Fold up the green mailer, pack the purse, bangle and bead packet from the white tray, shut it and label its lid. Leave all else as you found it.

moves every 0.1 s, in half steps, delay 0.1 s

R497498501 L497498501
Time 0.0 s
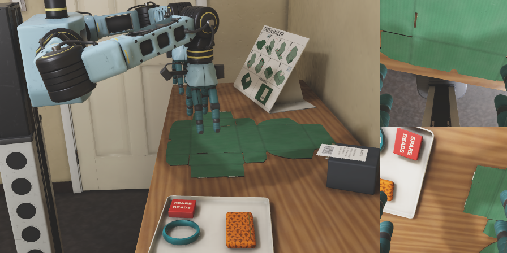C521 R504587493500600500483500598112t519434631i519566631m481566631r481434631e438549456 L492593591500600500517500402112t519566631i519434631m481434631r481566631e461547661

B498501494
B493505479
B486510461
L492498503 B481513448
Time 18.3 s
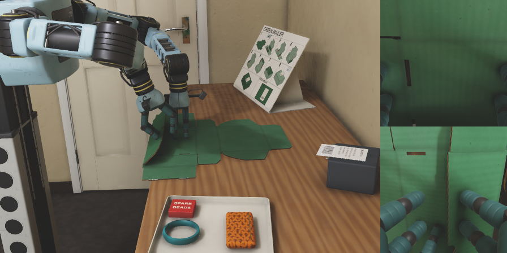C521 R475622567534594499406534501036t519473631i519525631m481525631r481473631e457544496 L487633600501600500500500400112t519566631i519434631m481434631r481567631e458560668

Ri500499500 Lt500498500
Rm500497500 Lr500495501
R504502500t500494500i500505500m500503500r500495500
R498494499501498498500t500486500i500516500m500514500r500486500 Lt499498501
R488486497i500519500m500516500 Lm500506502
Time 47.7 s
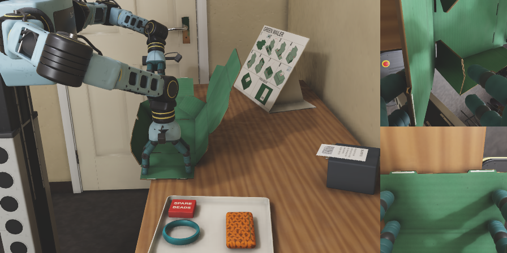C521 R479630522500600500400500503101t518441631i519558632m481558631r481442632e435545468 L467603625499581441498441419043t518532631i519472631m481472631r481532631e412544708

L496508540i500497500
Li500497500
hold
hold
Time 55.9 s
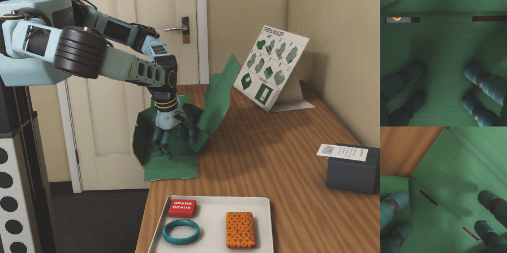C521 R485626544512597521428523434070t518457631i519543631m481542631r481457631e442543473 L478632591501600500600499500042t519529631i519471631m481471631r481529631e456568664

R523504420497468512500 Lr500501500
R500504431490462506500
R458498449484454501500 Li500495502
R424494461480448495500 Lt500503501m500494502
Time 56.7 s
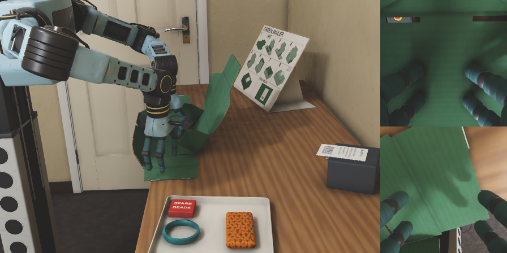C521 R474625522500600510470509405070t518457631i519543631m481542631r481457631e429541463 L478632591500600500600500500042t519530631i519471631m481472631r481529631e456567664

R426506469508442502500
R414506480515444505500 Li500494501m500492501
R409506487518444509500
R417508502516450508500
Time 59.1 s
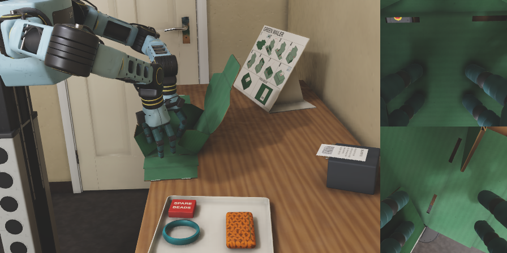C521 R474625547508597521540516410070t519457630i519543631m481542631r481459631e440541472 L478632591500600500600500500043t519530631i519471631m481471631r481529631e456568664

R481518526t499501500r500497500
Lr500504501
hold
Rr500497500
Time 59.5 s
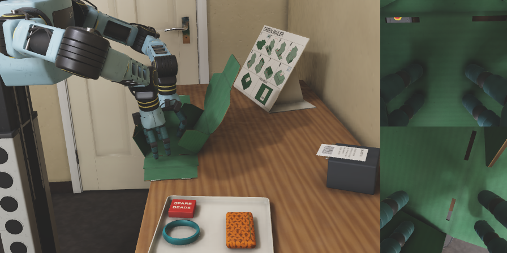C521 R471628552510597521529517406070t519457631i519543631m481542631r481458631e443543475 L478632591500600500600500500043t519530631i519471631m481471631r481529631e456567664

Rr500497501 Li500491502
Lm500490502
hold
hold
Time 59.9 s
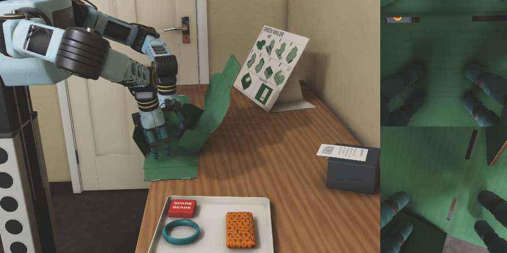C521 R471628552510597521529517406070t518457631i519543631m481542631r481456631e443544475 L478632591500600500600500500043t519530631i519471631m481471631r481529631e456567664

R518496482501504503500t500503500i500497500m500497500 Li500491501
R533492460502506505500t500511500i500489500m500495500r500510499 Lr500505501
R526490437500510509500t500506500i500495500m500495500 Lm500490501
R505494427499512511500t500505500i500495500m500495500r500511499
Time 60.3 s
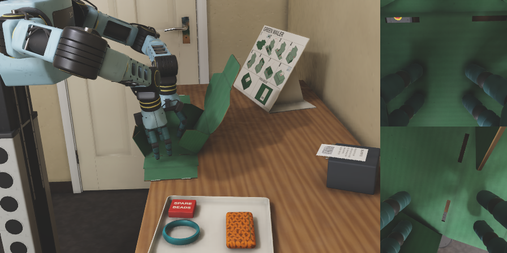C521 R473627550509597521527518405063t518461631i519540631m481541631r481457632e442543473 L478632591500600500600500500043t519530631i519471631m481471631r481529631e456567664

R480500426500514513500t500503500i500496500m500495500r500505500
R464506427500516513500m500495500r500503500
R452510430498516513500t500503500i500496500m500495500r500504500
R453510428499516511500t500510498i500485497m500484497r500516497
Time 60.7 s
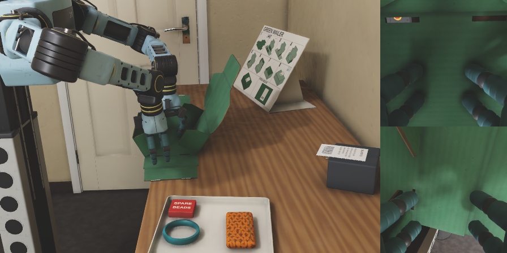C521 R472627537504598521518521404051t518467631i519534631m481535631r481467631e432542466 L478632591500600500600500500043t519530631i519471631m481470631r481529631e456567664

R482490422504516511500t500503500i500495500m500495500r500505500
R513470415514516509500t500498501i500502501m500502501r500497501
R502464419531512509500t500495501i500507501r500492501 Lr500506500
R470478430547508508500
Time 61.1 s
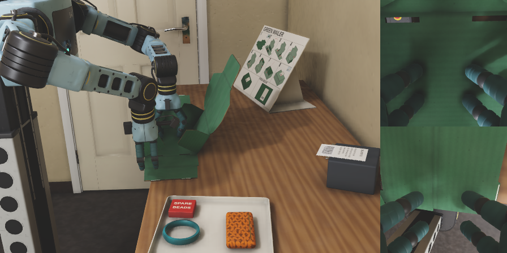C521 R467625523500597524507524403040t518471631i519527631m481527630r481474631e419542459 L478632591500600500600500500043t519530631i519471631m481471631r481529631e456567664

R453516450549504504500m500502500 Li500491501
R459550471539502501500
R476568499522500500500
R489564523 Lr500500501
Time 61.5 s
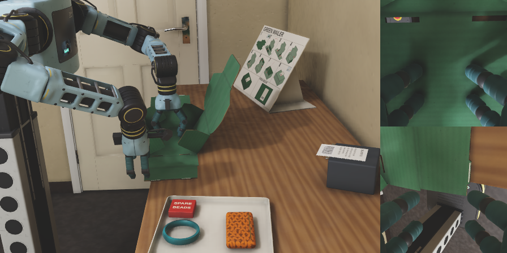C521 R461626513499587550502550413048t518468631i519532631m481532631r481468631e402543455 L478632591500600500600500500043t519530631i519470631m481471631r481533631e456567664

R495540547
R496514558 Lr500499501
R498482546 Lr500498501
R499456529
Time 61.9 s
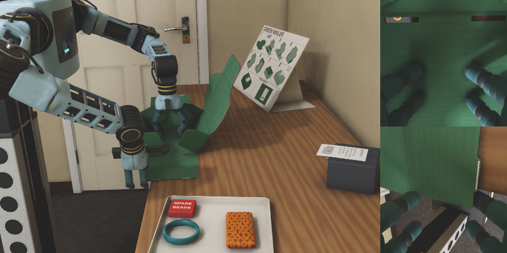C521 R460634519498585553503553415048t518468631i519532631m481532631r481468631e408545456 L479632591500600500600500500044t519529631i519470631m481470631r481533631e456567664

R504438515i500499500 Lr500497500
R508432515 Lm500492501
R516426521 Li500493502r500497500
R524424529 Lr500496500
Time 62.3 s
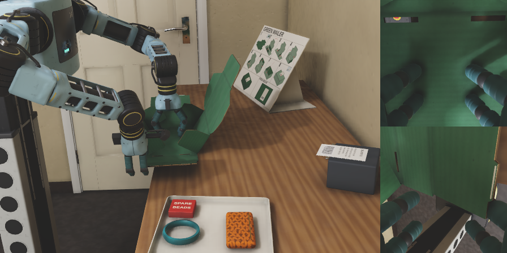C521 R460625523499585553503553415049t518468631i519533631m481532631r481468631e406543455 L479632591501600500600499500044t519530631i519469631m481470631r481532631e456567664

R527422540e525482503 Lm500492502r500495500
R528424552e539480506
R524430565i500498500 Lm500493502r500494500
R514440576 Li500494502
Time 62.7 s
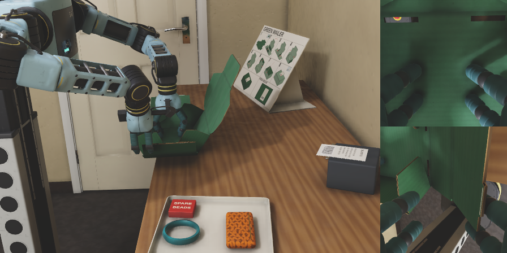C521 R465612529499585553503553415049t518468631i519533631m481532631r481468631e409541456 L479632591500600500600500500045t519530631i519469631m481469631r481532631e456567664

R505456585i500497500 Lr500493500
R501472589 Lt501502500i500494501m500494501
R497490588i500497500 Lr500493499
R496502581
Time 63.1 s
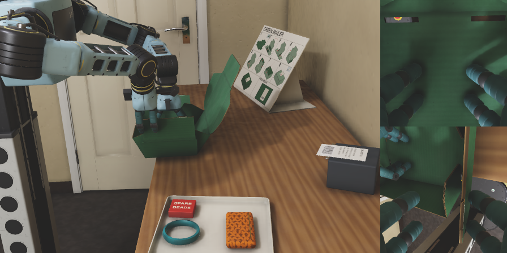C521 R467603543499585552503552415048t518468631i519532631m481533631r481468631e419538459 L479632591500600500600500500046t519531631i519470632m481469632r481531632e456567664

R495508560e548494525 Li500495501
R498508541e533494518 Lt500497499i500504499m500503499r500495499
R498506521 Lt499492499i500511498m500511498r500492498
R499504511 Lt499489498i500515497m500515497r500489497
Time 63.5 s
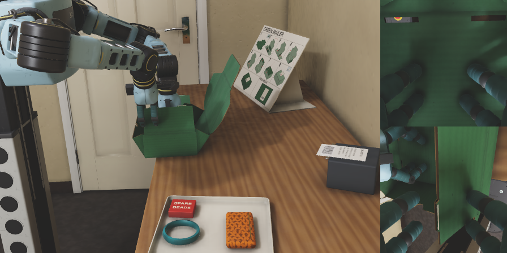C521 R466604555499585553503553415047t518468631i519531631m481532631r481468631e428537463 L478632591500600500600500500046t519532631i519470631m481470631r481526631e456567664

Lt500488498i500516497m500516497r500488497
R501500498502500501500 Lt500491499i500510498m500512498r500495499
R501492465508500502500i500500501 Lt500497500i500500501m500507500r500503501
R500486427515500501500i500500501 Lt500500501i500494501m500501501r500507502
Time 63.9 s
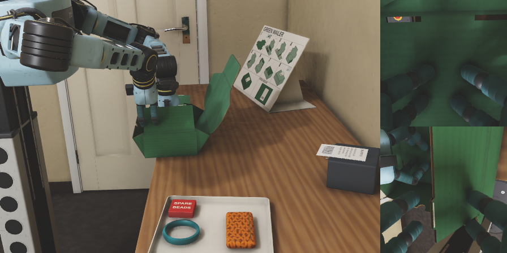C521 R466604556499585553503553415047t518468631i519531631m481532631r481468631e429537464 L478633591500600500600500500024t519524629i519484628m481477629r481515628e456568664

R499492397i500501500 Lt500502502i500492502m500498502r500508502
R501502387i500500499 Lt500503502i500491502m500497502r500507502
R504514386 Li500492502m500496502r500507502
R505518394 Lt500503501r500506501
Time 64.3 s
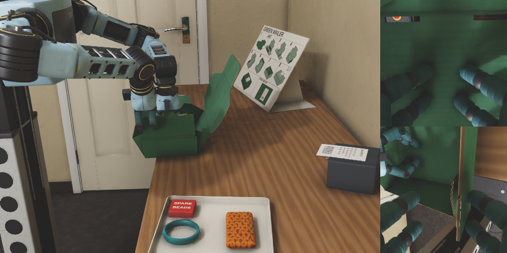C521 R466603540499581559503559419048t518468631i519532632m481532631r481468631e414539457 L478633591501600500600499500028t519524630i519481629m481478629r481520629e456568664

R505514427 Lt500504501i500493502m500495502r500507501
R501508465 Li500493502m500494502
R500504491
Li500492502
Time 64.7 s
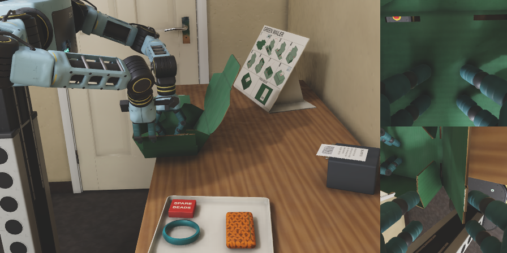C521 R467605526499581559503559419048t518468631i519532631m481532631r481468631e405541455 L478633591501600500600499500028t519524630i519480629m481478629r481523629e456568664

hold
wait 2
R503500504 Lr500505502
hold
hold
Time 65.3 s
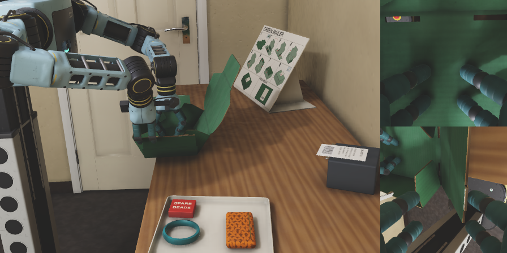C521 R467605526498581559503559419048t518468631i519532631m481532631r481468631e405541455 L478633591501600500600499500029t519524630i519479629m481478629r481523630e456568664

hold
R506472487494500499500
R516448481484500497500
R532444507466500492500
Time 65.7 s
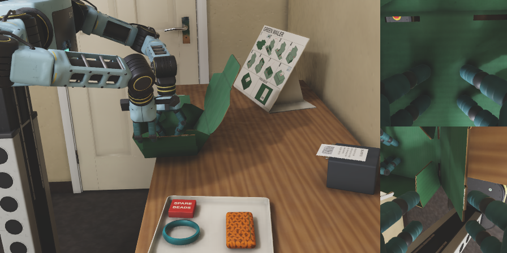C521 R467603525499582557503557418048t518468631i519532631m481532631r481468631e405540455 L478633591501600500600499500029t519524630i519479629m481478629r481523630e456568664

R547462550450502489500e596466527
R561494590440504486500e653456557
R568522611438504485500e682452593
R568544616442504487500e679460621
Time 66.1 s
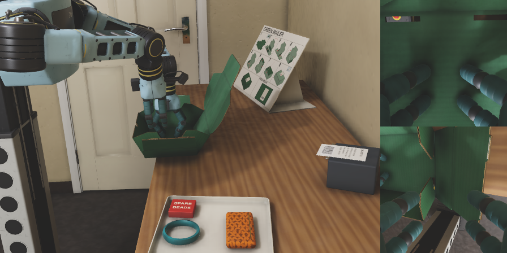C521 R476598532504595530504530405048t518468631i519532631m481532631r481468631e419536459 L478632591501600500600499500029t519524630i519479629m481478629r481523630e456568664

R561554608450504489500e658478641
R541564576464504491500e606498612
R521570544481502493500e559516571
R506576516e526526533
